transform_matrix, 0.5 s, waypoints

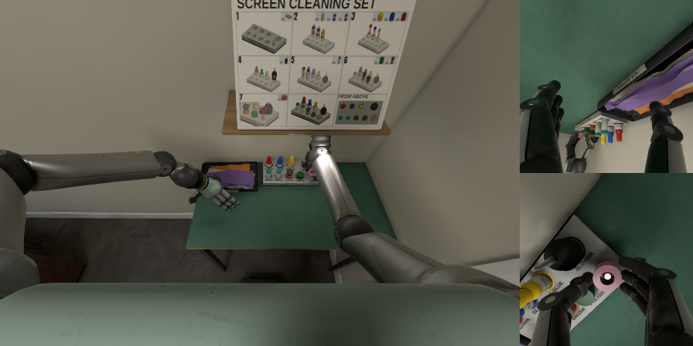R 646 -252 66, 7 -11 -99, -67 -74 4, 39, tips 0 -28 145, 23 26 146, 0 28 147, -23 28 147. L 517 150 94, 23 -39 -89, 85 52 -1, 126, tips 0 75 145, 23 -74 147, 0 -74 147, -23 -74 147. Base. Head 0 54. Camera 129 1 784, 58 0 -81, 0 -100 0
right matrix: 0.736 -0.674 0.067 0.646 -0.665 -0.738 -0.114 -0.252 0.126 0.039 -0.991 0.066; gripper: 0.039; thumb: 0.000 -0.028 0.145; index: 0.023 0.026 0.146; middle: 0.000 0.028 0.147; ring: -0.023 0.028 0.147
left matrix: -0.465 0.854 0.232 0.517 0.758 0.520 -0.393 0.150 -0.457 -0.007 -0.890 0.094; gripper: 0.126; thumb: 0.000 0.075 0.145; index: 0.023 -0.074 0.147; middle: 0.000 -0.074 0.147; ring: -0.023 -0.074 0.147
base: 0.000 0.000 0.000
head: 0.001 0.948

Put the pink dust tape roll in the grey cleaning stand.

right matrix: 0.736 -0.674 0.067 0.645 -0.665 -0.738 -0.114 -0.252 0.126 0.039 -0.991 0.052; gripper: 0.035; thumb: 0.000 -0.026 0.144; index: 0.023 0.026 0.147; middle: 0.000 0.026 0.147
left matrix: -0.463 0.854 0.237 0.517 0.760 0.520 -0.390 0.150 -0.456 0.000 -0.890 0.094; middle: 0.000 -0.073 0.147
